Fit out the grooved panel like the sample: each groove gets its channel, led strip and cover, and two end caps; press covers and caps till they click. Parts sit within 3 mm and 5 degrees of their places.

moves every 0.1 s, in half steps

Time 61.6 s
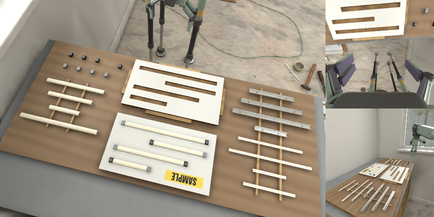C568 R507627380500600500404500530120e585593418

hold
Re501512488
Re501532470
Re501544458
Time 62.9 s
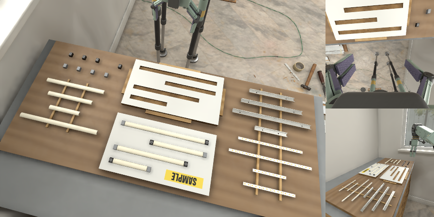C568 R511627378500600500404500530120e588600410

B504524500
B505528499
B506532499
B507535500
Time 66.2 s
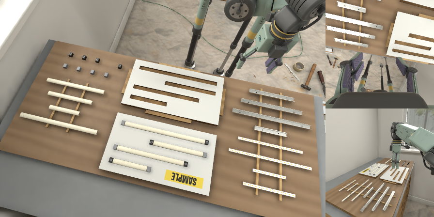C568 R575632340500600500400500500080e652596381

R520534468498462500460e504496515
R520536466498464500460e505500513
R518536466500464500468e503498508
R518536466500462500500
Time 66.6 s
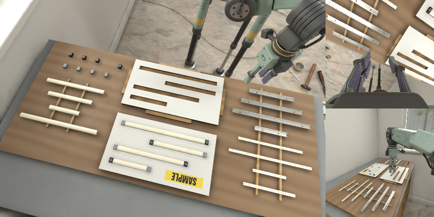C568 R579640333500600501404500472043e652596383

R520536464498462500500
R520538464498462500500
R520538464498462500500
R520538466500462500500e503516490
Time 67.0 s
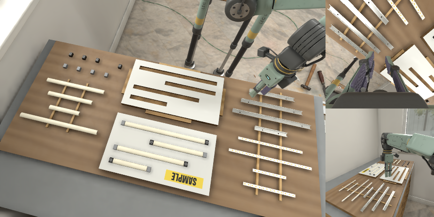C568 R583648325500600500416500446029e652596383

R518536470500464500500e503518488
R518536470500462500500
R513532473498464500500
R511530477498464500500e503518490
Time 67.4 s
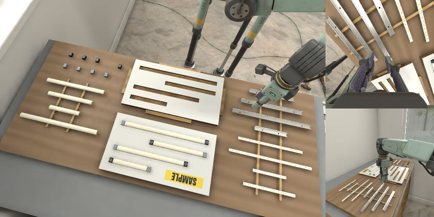C568 R587655319500600501433500425029e653598381

R510528481498462500500e508532487
R510526485500462500500e505524491
R507522489500462500500
R503518494500464500500
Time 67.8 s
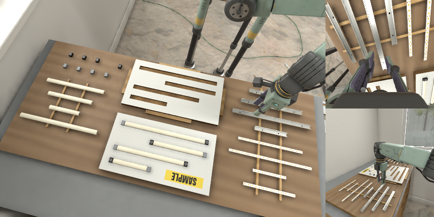C568 R589661316500600501457500410029e653603379

R500514496498466500500
R500512498498472500500
R500508500500480500500
R500504502500490500500
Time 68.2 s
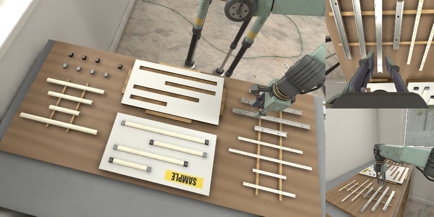C568 R589663315500600500476500403029e653602379

R500500500
R500500500500500500500
hold
R502500500
R514502498
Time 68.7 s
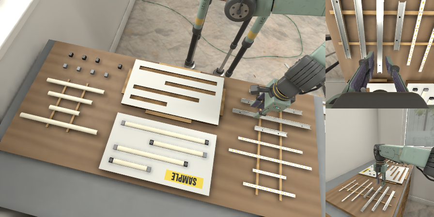C568 R589664315500600500478500403029e653602379

R529506493
R554514488
R570520484
R570528484
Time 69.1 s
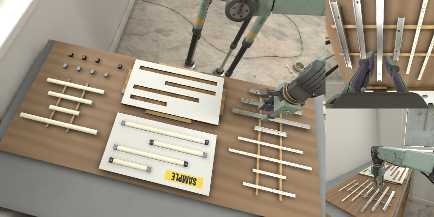C568 R599666313500600500478500403029e656605383

R554532488
R531530494
R515522496
R504512498
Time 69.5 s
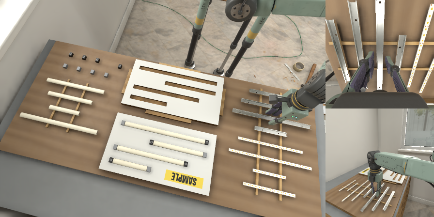C568 R607672311500600500477500403029e658609386

hold
hold
hold
R500498500500500500481
hold
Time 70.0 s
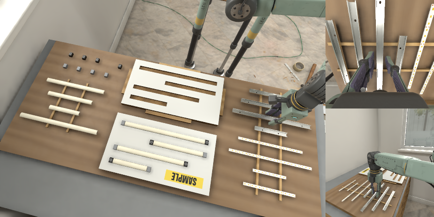C568 R607673311500600500477500403029e658609386

hold
hold
hold
hold
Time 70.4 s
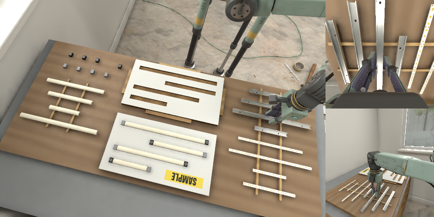C568 R607672311500600500477500403016e658609386

hold
hold
R500492500500500500494
R498478500
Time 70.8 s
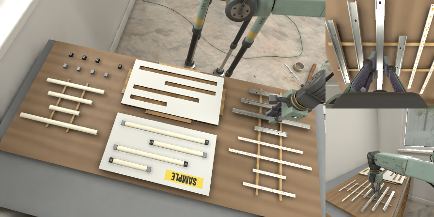C568 R607672311500600500477500403016e658608386

R481462508
R455452523
R429456536
R412474544
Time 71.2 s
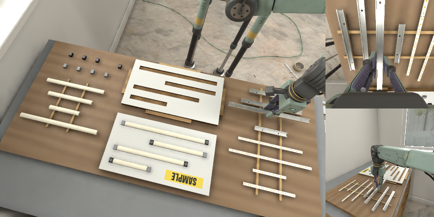C568 R598663315500600500478500403016e656603385

R402490549e488496468
R397498553e487512454
R395500552e482504450
R395500552502500502500e468486446
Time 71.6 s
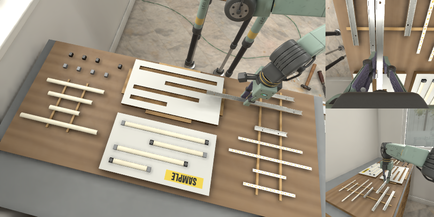C568 R577662326500600499477500403016e652602377

R395500552e463496435
R398500551e458510425
R399500551e448498426
R397500553e437498420
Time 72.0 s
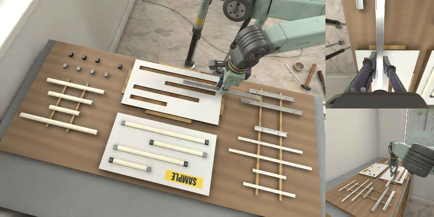C568 R555662337500600500478500403016e642601362

R397500553e427506415
R395500552e415502416
R400502549e407510419
R402504549e400506426
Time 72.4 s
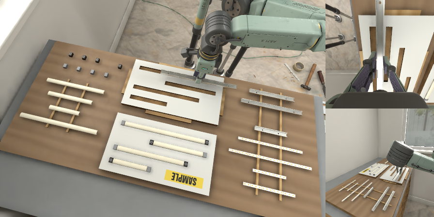C568 R534662349500600500478500403016e624601344

R413510542
R430516534
R453520525500500504500
R477522511
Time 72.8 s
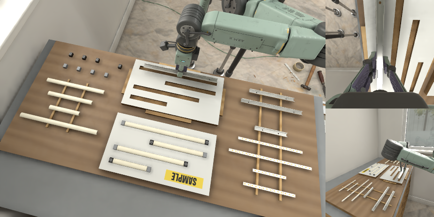C568 R519665357500600500478500403016e607600335

R492518503
hold
hold
hold
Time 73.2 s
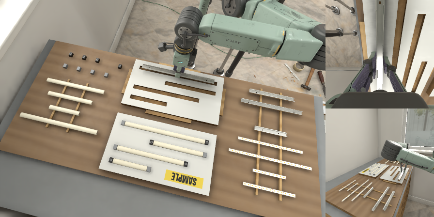C568 R518667357499600500478500403016e606601335

R502506498
R500512498
R500512500
R500510500
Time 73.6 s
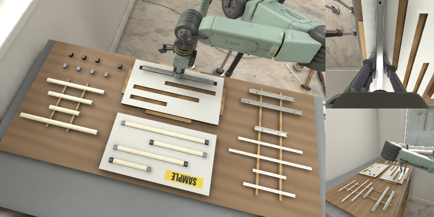C568 R518669357499600500477500403016e606601334

R500508500500500498500
R500506500
R500502500500500498500
hold
hold
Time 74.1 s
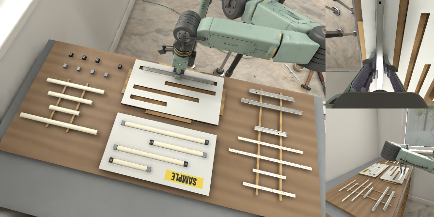C568 R518670357500600500478500403016e605601334

R500500500500500500514
hold
hold
hold
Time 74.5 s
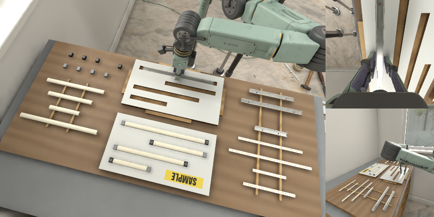C568 R518670357500600500478500403027e605601334

hold
hold
R500494500
R502482498
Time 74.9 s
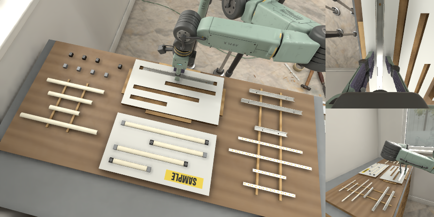C568 R518669357500600500477500403030e605601334

R521470496
R547462491
R572468484
R591480480
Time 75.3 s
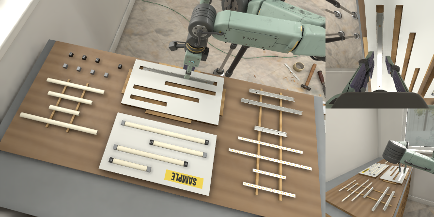C568 R529663354500600500478500403030e616601339

R599494479
R605500478
R605502478
R605502478
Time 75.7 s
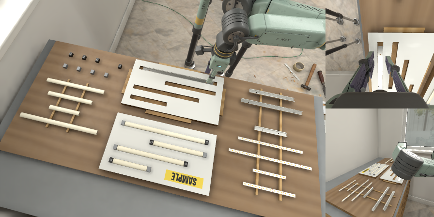C568 R551662350499600500478500403030e639608354

R605502478
R603502480
R605504478e564522604
R603504478e552502609
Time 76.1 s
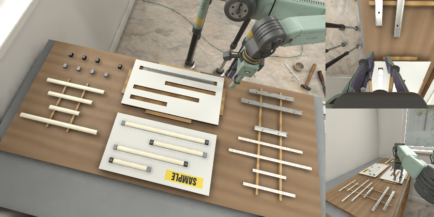C568 R573663345499600500477500403030e655616374

R603502478e541506601
R603502478e531496600
R601502479e522494591
R595500479e515498576
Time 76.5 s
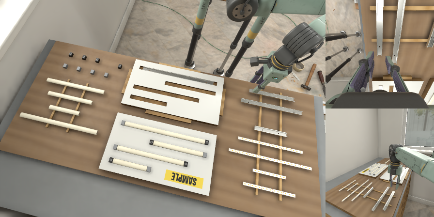C568 R595663341499600500477500403030e663616396

R583502481e507486563
R568502486e502478553
R549500492
R533500492
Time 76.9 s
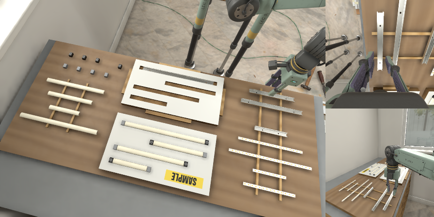C568 R608663338499600500477500403030e664615407

R519502494
hold
hold
hold
hold
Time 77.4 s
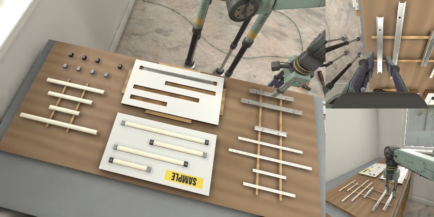C568 R610663337500600500477500403030e664615408

R506508499
R512518497
R515532496
R515538496
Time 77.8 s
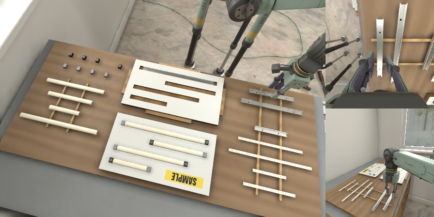C568 R612667337500600500477500403030e664617409

R510532497
R504522500
R500510500
R500504500
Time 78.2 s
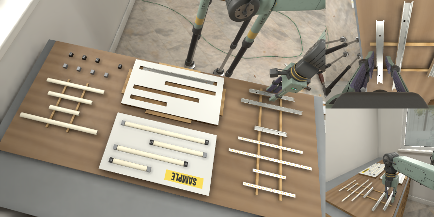C568 R613672336500600500477500403030e665620410

hold
hold
R500500500500500500481
hold
hold
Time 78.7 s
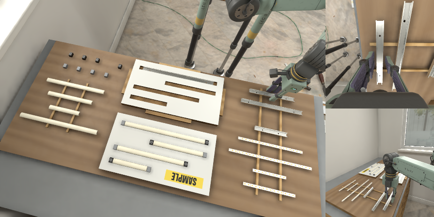C568 R613673336500600500478500403026e665620410

hold
hold
hold
R500496500
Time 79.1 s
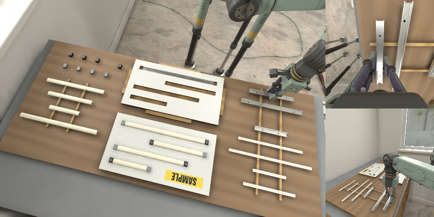C568 R613673336500600500478500403016e665620410

R498486500500500500494
R492472499
R470458503
R443450503
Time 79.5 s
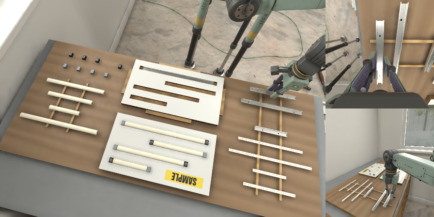C568 R610667336500600500478500403016e664617408

R417464504
R399480506
R390492507
R388498507
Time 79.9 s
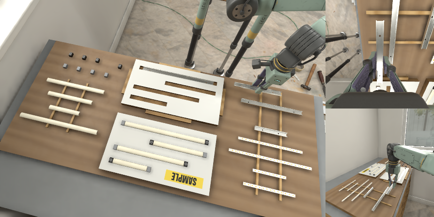C568 R590661338501600500478500403016e660609394

R386502507
R386502507
R388500507
R390500507e437482400
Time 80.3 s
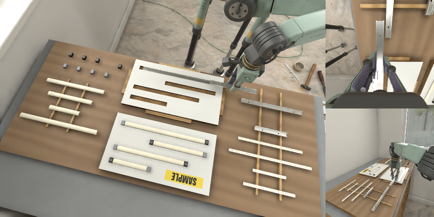C568 R567662340501600500477501403016e650601373

R389500505e430498393
R391502505e421500398
R395504506e417516402
R401508507e413516413
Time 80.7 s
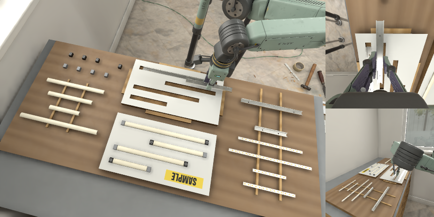C568 R543662341501600500478501403016e633601351

R419514505e427506439
R437520503e442498459
R466522502e468502478
R486520502e487508488
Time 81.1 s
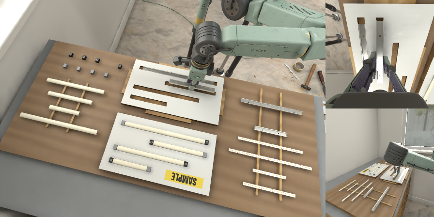C568 R530666342500600500478500403016e620602341

R498512502
hold
hold
hold
R500506498
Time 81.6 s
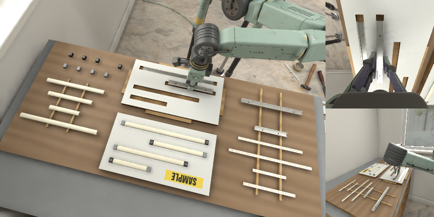C568 R530667342500600500478500403016e620603341

R500510498
R500512500
R500510500
R500508500
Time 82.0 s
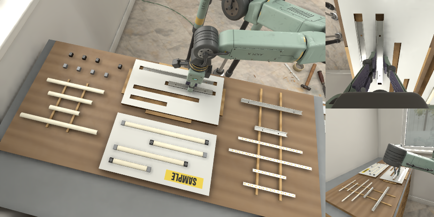C568 R530669342500600500478500403016e620604340

R500506500
R500504500
hold
hold
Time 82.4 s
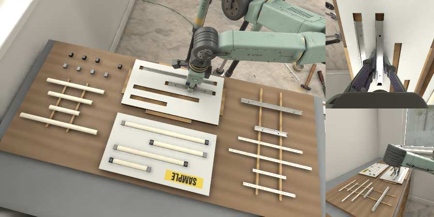C568 R530670342500600500478500403016e620604340

R500502500500500500514
hold
hold
hold
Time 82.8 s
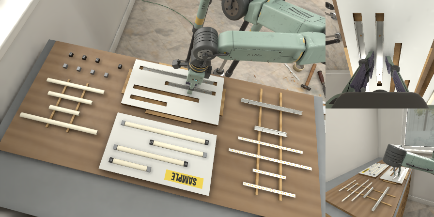C568 R530670342500600500478500403030e620604340

hold
hold
R500494500
R502482498
R519470496
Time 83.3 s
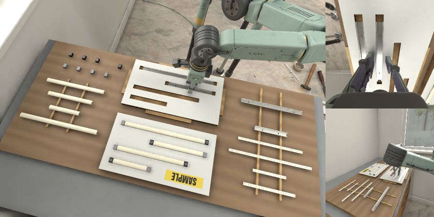C568 R530668342500600500477500403030e620603341

R546462489
R574468484
R593482481
R601494477
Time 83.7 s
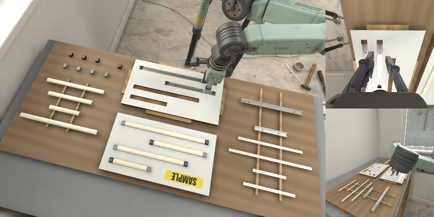C568 R547662338499600500478500403030e634604350

R603500476
R601502477
R605504478
R603502476
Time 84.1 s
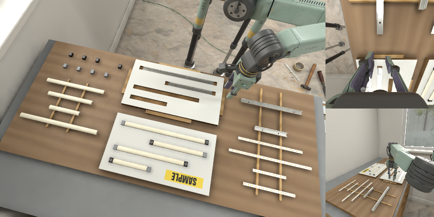C568 R569663333499600500477500403030e650611367

R601502476
R599502477
R595504479
R583504481e522504557
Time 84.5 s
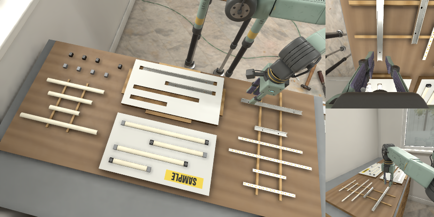C568 R589663329499600500477500403030e659617382

R566502484e514484550
R550500488e506478535
R533500492e503486523
R519500496
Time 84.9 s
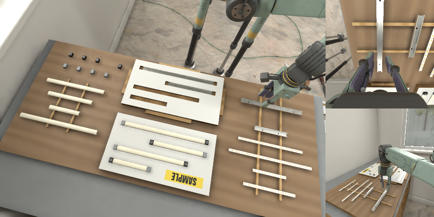C568 R599663326500600500477500403030e661615390

hold
hold
hold
hold
R508504497
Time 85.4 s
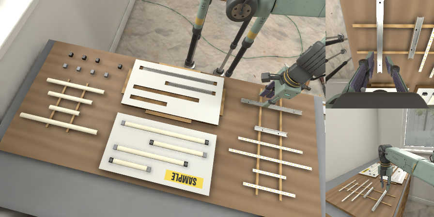C568 R599663326500600500477500403030e661614391

R519510494
R535518492
R543524491
R539528492
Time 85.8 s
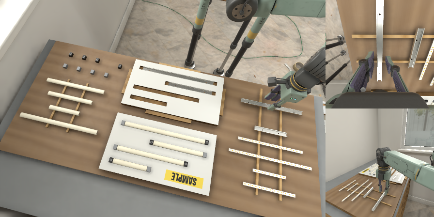C568 R607667324500600500478500403030e662617394

R529530493
R517526496
R506518499
R502508500
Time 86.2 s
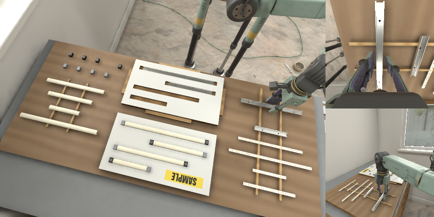C568 R610672324500600500478500403030e663621396

hold
hold
R500500500500500500481
hold
hold
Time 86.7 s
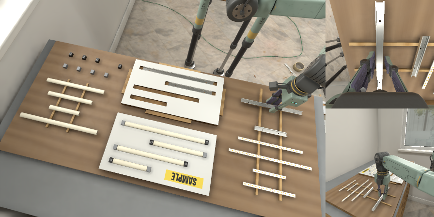C568 R610672324500600500477500403021e663621396

hold
hold
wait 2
R500500500500500500494
R498492500
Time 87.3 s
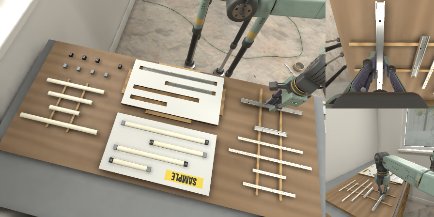C568 R610672324500600500477500403016e663621396

R498480500
R482464502
R457452505
R429456508
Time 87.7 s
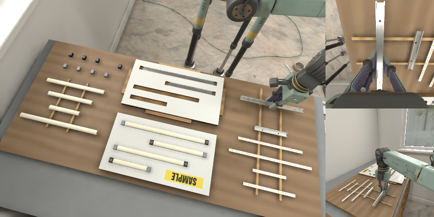C568 R606666324500600500478500403016e662617394

R408472510
R396488512
R392496512
R390498511
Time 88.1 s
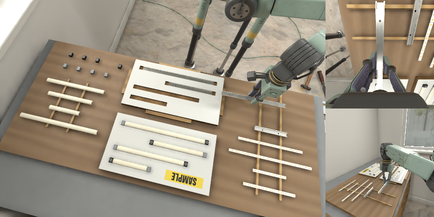C568 R584662327500600500477500403016e656610380

R394500512
R394502514
R392500512
R390500511
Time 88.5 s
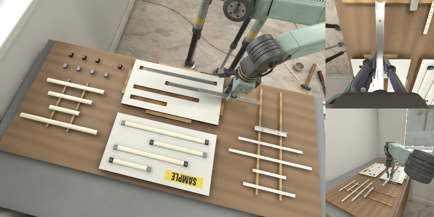C568 R562662329500600500477500403016e645605363

R390500511
R392500512
R392500512e419512420
R390500511e410518421
